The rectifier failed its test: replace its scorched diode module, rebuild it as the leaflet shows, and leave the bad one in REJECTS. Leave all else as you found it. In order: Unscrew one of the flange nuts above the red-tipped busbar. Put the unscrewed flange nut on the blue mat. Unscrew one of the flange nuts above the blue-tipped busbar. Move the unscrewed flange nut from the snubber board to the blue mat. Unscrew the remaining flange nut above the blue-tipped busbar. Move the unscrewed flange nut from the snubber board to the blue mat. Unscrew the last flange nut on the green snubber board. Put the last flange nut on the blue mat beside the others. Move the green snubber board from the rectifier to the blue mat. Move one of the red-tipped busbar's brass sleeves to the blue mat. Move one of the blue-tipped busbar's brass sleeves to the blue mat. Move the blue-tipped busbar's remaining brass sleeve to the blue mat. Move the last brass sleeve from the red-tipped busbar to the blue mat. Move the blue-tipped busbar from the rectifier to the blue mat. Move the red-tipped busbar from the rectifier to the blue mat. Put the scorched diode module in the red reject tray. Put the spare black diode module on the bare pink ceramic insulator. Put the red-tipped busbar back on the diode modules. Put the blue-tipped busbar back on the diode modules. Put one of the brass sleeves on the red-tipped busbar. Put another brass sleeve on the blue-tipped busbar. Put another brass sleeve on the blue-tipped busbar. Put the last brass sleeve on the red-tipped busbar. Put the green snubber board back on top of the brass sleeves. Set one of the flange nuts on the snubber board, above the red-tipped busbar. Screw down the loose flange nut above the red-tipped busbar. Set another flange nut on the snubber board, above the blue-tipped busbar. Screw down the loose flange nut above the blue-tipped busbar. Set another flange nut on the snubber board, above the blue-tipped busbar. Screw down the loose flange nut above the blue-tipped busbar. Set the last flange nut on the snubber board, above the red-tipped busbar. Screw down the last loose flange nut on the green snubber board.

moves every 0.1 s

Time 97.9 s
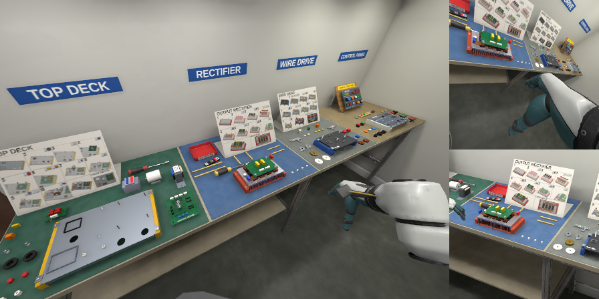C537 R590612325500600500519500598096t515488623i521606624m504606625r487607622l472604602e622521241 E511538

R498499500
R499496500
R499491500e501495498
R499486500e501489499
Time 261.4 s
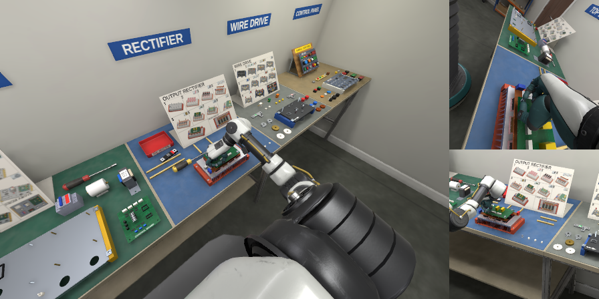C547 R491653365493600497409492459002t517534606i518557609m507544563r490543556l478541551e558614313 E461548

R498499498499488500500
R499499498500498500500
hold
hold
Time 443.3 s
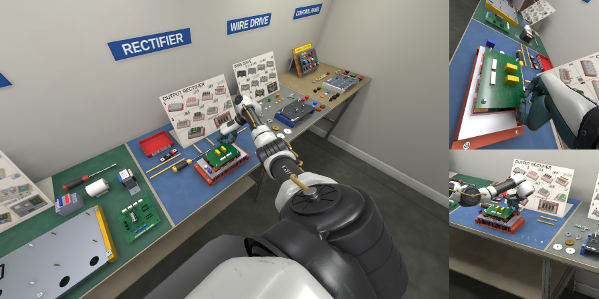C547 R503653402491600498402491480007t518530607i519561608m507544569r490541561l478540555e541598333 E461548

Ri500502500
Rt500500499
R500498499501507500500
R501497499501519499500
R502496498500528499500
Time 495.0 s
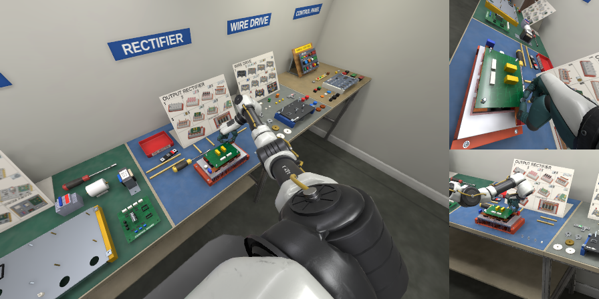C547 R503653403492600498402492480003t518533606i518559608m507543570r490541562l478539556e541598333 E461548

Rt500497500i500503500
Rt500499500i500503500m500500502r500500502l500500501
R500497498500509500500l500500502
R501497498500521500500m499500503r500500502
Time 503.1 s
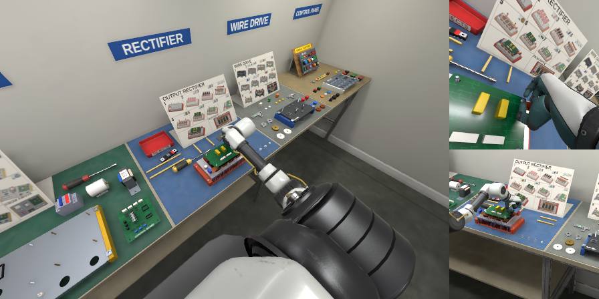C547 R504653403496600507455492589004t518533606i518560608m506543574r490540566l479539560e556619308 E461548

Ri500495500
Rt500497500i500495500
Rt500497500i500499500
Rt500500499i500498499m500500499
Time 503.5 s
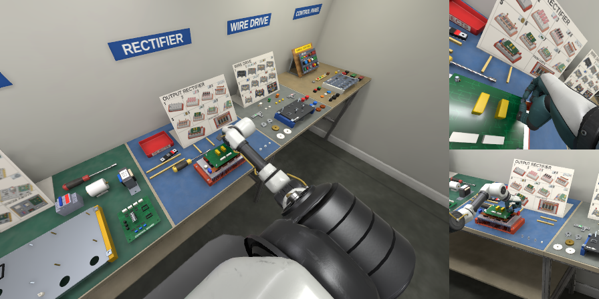C547 R504653403496600508455492589003t518532607i519557608m506543574r490540566l479539560e556619308 E461548

Rt500504498i501497497m500500497r500501498l500500498
Rt501506497i501495497r500500497l501500497
Rm500500497r500500497
Rt500506498i501494497m500500497r500500497l501501497
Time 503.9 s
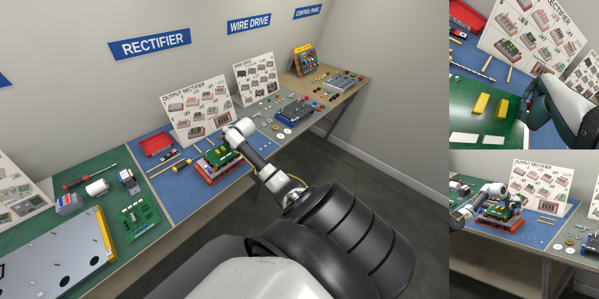C547 R504653403496600507455492589001t518534606i519557608m507543570r490540563l479539557e556619308 E461548

R499498499500491500500m500500497r500500497
R499499499500474500500m500500497r500500497l500500498
R499499500500462500500t501505498i501493497m500500497r500500497l500500498
R500499500500458500500t501503499i501495498m500500497l500500498
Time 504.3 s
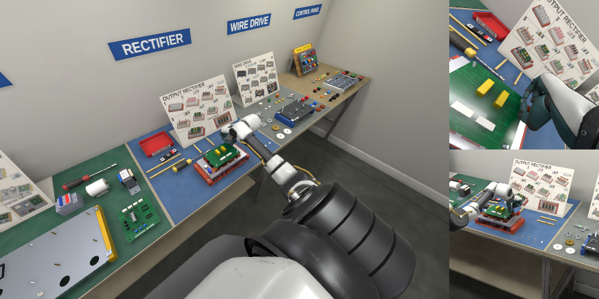C547 R504653403494600506425492565001t517534606i518557608m507544566r490540559l479540554e561614313 E461548

R499499500500458500500
R499499500499458500500m500501500r500502500l500501500
R499499499499460501500
R499499499500462501500
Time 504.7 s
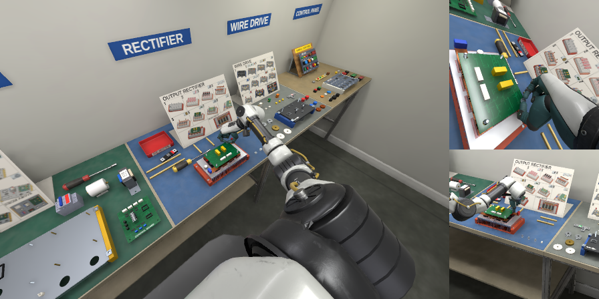C547 R504653403492600501401492513001t518534606i519557608m507544566r490542559l479541553e555606324 E461548

R498499498500466501500
R499498498500480500500
hold
R500499498
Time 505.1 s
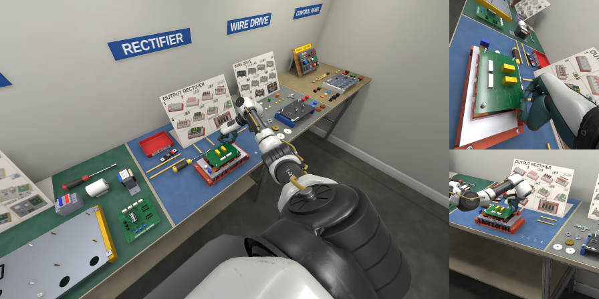C547 R503653402491600499401491489001t518534606i519557608m507544566r490542559l479541553e546601331 E461548

hold
R500497498
R500493498500499500500
R501488498500500500500
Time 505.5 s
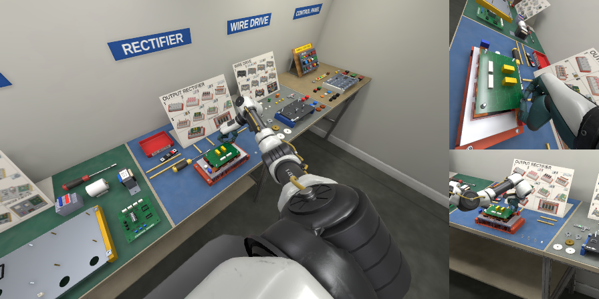C547 R503652402491600499401491488002t517534606i519557608m507544566r490542559l479541553e545600331 E461548

R504482500500503500500
R511483501500509500500
R524493505500518500500
R536504507500526500500
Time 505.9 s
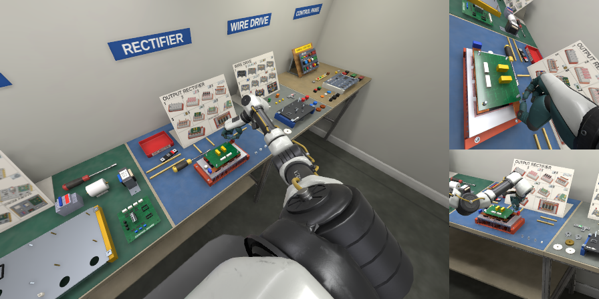C547 R510648404492600500401492506002t517534606i519557608m507544566r490542559l479541553e554600329 E461548

R544509510500532500500
R549510511500536500500
R549510512501537500500
R549510512501537500500
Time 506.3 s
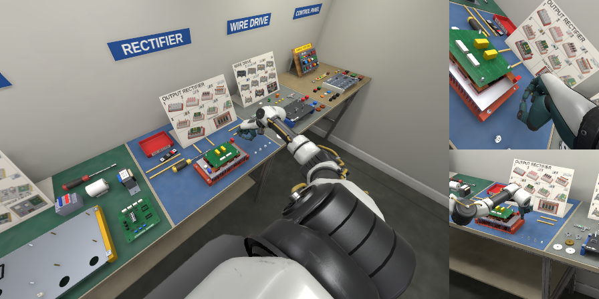C547 R530653410493600504417492555002t517534606i519556608m507544566r490542559l479541553e573598321 E461548

R549511512501537500500
R549511513501537500500
R549511513501538500500
R549511513501537500500
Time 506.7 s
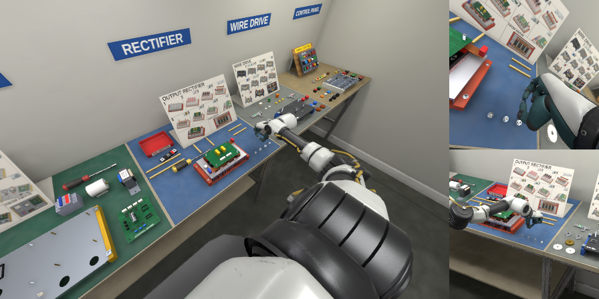C547 R551658416496600508457491590002t517534606i519556608m507544566r490542559l479541553e583595315 E461548

R548512512500537499500
R542513510500533499500
R531518508500524499500
R519521504500515499500
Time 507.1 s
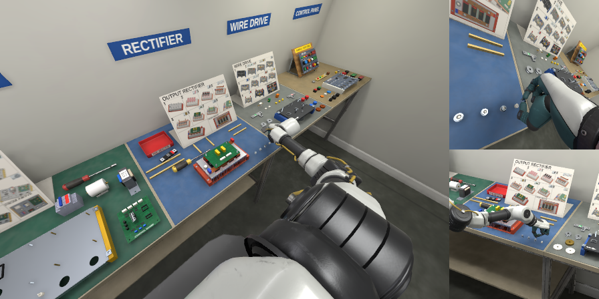C547 R567665421499600508495492600002t517534606i519556608m507544566r490542559l479541553e579600314 E461548

R507516501
R501509499
hold
R499500498500501499500
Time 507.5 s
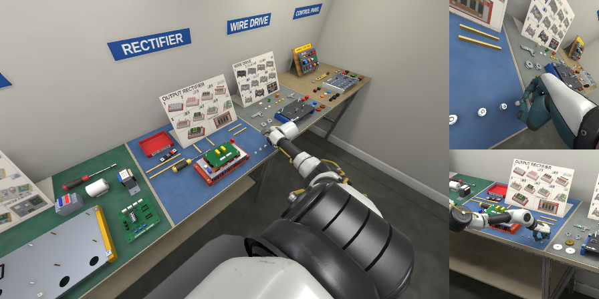C547 R568668421500600508499492600002t517534606i519556608m507544566r490542559l479541553e575603314 E461548

hold
hold
R498503499
R497509499
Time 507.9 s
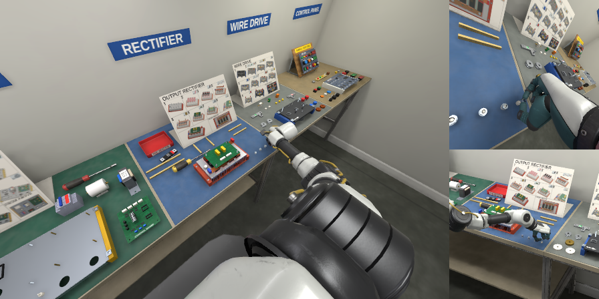C547 R568670421500600508500492600002t517534606i519556608m507544566r490542559l479541553e574604314 E461548

R497510499
R499506498
R499502498
hold
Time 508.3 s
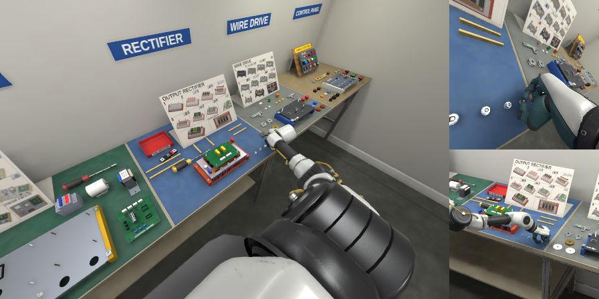C547 R568673421500600508500492600001t517534606i519557608m507544566r490542559l479541553e571606315 E461548

hold
hold
Rt501501500i500498499
Rt501500500i500499500
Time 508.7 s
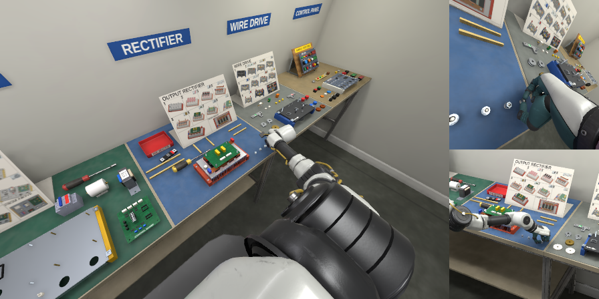C547 R568673421500600508500492600002t517534606i518557608m507544566r490542559l479541553e571606315 E461548

Rt500498500i500502500
Rt500495502i500504500
Rt500495500i500505500
R500498499t500499500i499505500m500499502r500500502l500500502
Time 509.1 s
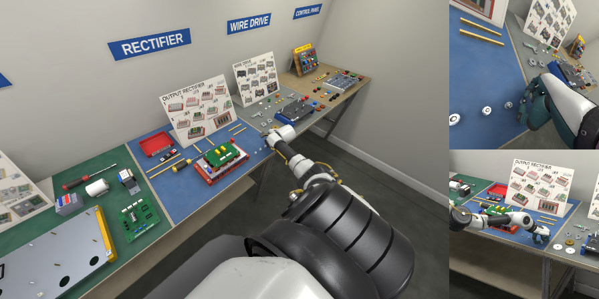C547 R568673421500600508500492600009t517529607i518561608m507544566r490542559l479541553e571606315 E461548

Rt500501499m500499505l500499504
Rm500500506
R499493499m500500505r500500502l501499503
R499485499l501499502
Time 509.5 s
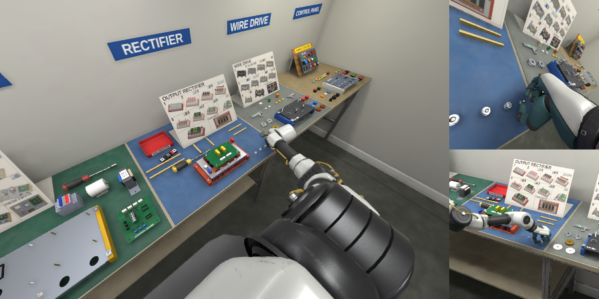C547 R568672421500600508500492600008t517531606i518564608m507544573r490542562l479539558e572606314 E461548

R499480499m499500502r500500502l500500502
R500481498r500500502
R500485498m500500501l500500501
Rr500500502
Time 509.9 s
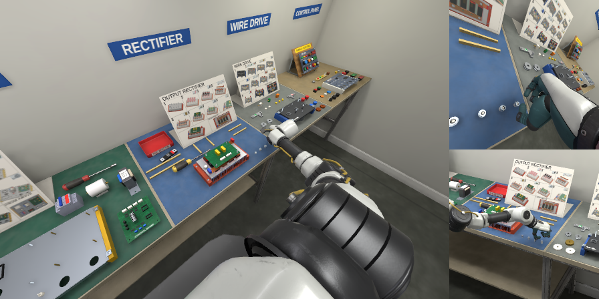C547 R568666421500600508500492600008t517531606i518564608m506543574r490542564l478539559e577603314 E461548

Rr500499501
hold
Rr500499501
Rt500499501i500501502m500500501
Rt501494508i499509510m499501509
Rt501479517i501524517m498514535
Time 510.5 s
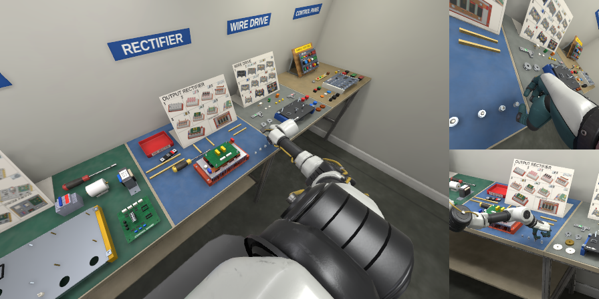C547 R568666421500600508500492600011t518529609i517567613m506543577r490540566l479539560e577602314 E461548

Rt500466516i504535513m499537547
Rt498468508i504527505m500557537
Rt498480500i505512499m502542515
Rt498490498i504506498m501525501
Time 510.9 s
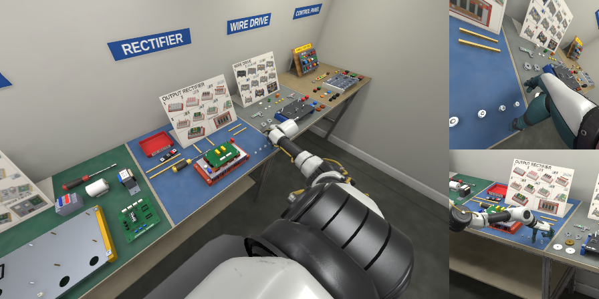C547 R568666421500600508500492600091t517492624i521602626m506595626r490540566l479539560e577602314 E461548

Rm501512500
Ri501506498m500507500
R499497499t499502501i500501500m500497500
R498489498t499511501i500490500m500489500
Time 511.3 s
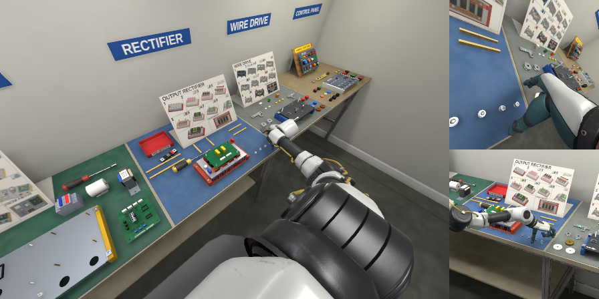C547 R568666421500600508500492600096t515488623i524603625m506604625r490540566l479539560e577602314 E461548

R496476497m500488500
R487465492500504500500t500513501i500491499m500488500
R474458486500509500500i500491500m500489500
R458465479499514500500i500496500m500495500
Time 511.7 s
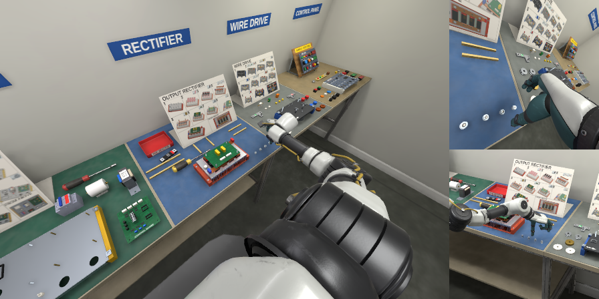C547 R562653418501600509506491599070t515504626i523589625m506588625r490540566l479539560e584596312 E461548

R447478474498518500500t500503498i500495500m500496500
R442488472498520501500t500497500i500500499
R439489471499520501500t500502500i500496500m500495499r500500499l500500499
R439489471499520500500t500503500i500499500m500499500r499500500l501500500
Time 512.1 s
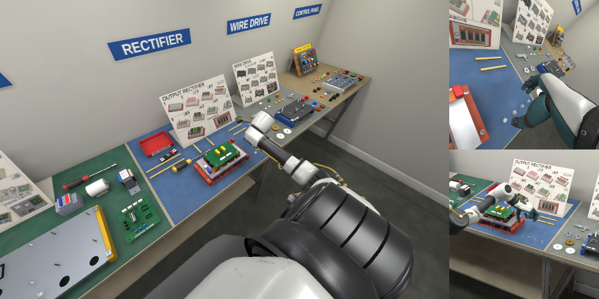C547 R541646407502600507532493594066t515504625i523585625m506584625r490540566l479539559e572610310 E461548

R439490471498521500500t500502499
R439491471498520500500t500502499r500500501
R439491470498520501500i500499500m500499500
R441491471498520501500t500502500i501500500m500501500
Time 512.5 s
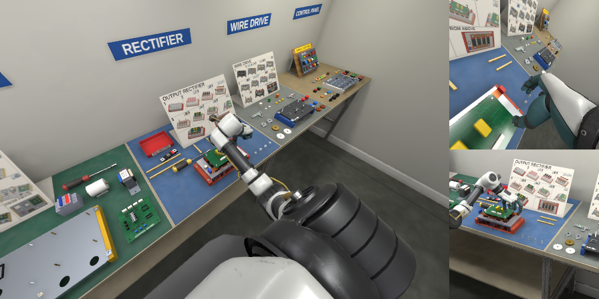C547 R517643395503600505558495581061t515508624i523584625m506584625r490540566l479539560e539623306 E461548

R441490471498520501500t500502500i500501500
R452498476499515500500i500501500m500501500
R468508484499510500500
R484516491499505500500
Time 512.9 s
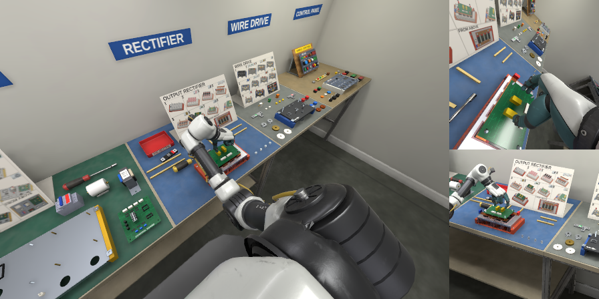C547 R498643386503600503575496566060t515509624i524584625m506585625r490540566l479539560e515623302 E461548

R495517496500502500500
R500513498
hold
hold
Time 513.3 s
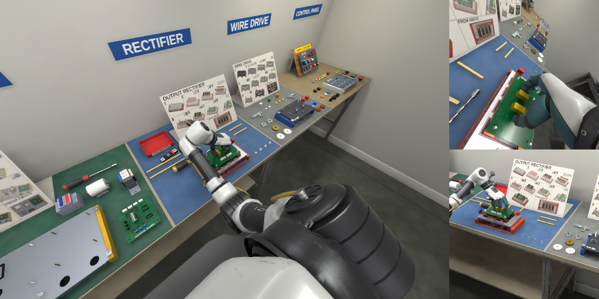C547 R497648385503600502576496565060t515509624i524584625m506585625r490540566l479539560e513624300 E461548

hold
R499498499t500503500i500497500m500498500
Rt500506500i500495500m500495500
Ri500495500m500495500
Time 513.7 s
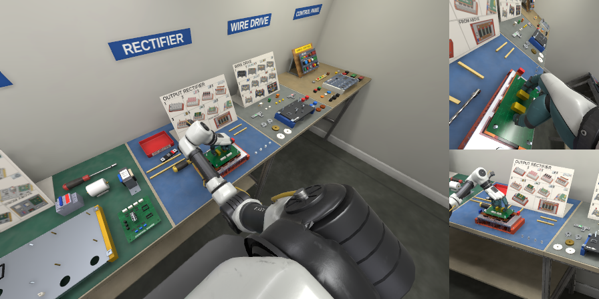C547 R497648385503600502576496565055t515512624i524582625m506582625r490540566l479539560e514624300 E461548

Rt500505500i500495500m500495500
Rt500504500i500495500m500495500
Ri500495500m500495500
Rt500502500i500499500m500499500
Rt501511499i499496500m500495499r500500498l500500498
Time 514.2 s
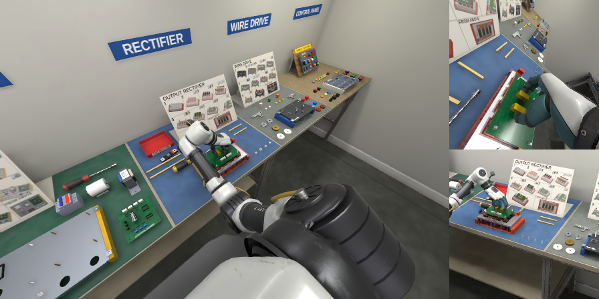C547 R497648385503600502576496565048t515515624i524578626m506578626r490540566l479539560e513624300 E461548

Rt501520496i499491498m500491497r500500497l500500497
Rt502523495i499489498m500489496r500500497
Rm500489497r500500497l501500497
R500496499t502523495i499487498m500488497r500500497
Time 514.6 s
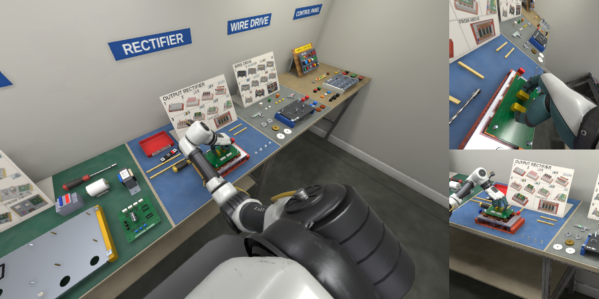C547 R497648385503600502576496565045t515517624i524577625m507577625r490540562l479539556e513624300 E461548

R500493499r500500497l501501498
R500490499r500500497l500500498
R500490498
R500490498i499488498m499488497r500501497l500500498
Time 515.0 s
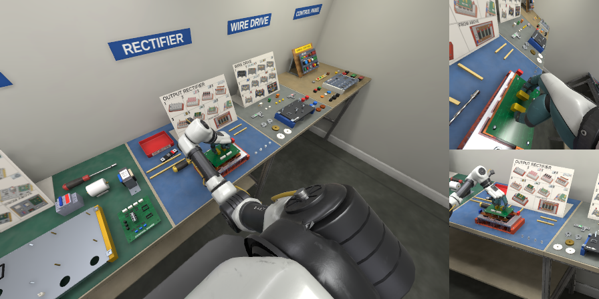C547 R497646385503600502576496565045t515517624i524577625m507577625r491540559l479539554e513623301 E461548

R500490499
R500492499
Rr499501499l500501499
hold
hold
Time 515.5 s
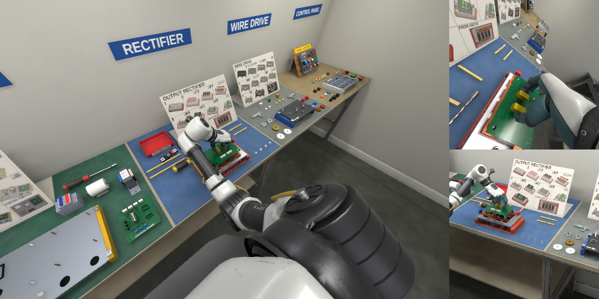C547 R497644385503600502576496565045t515517624i524577625m506577625r490541557l479541552e513623301 E461548

R499497499r500501499l500501499
R498495498500499500500
R494488494500492500500
R488483489500483500500
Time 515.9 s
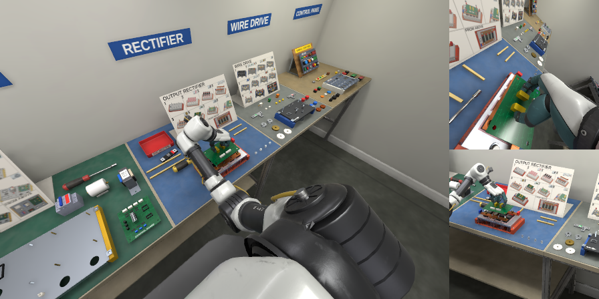C547 R495641384503600502571496570045t515517624i524577625m506577625r490542556l478541551e513623300 E461548

R482487484500475500500
R478495481500470500500
R477500480500467500500
R477501481500467500500
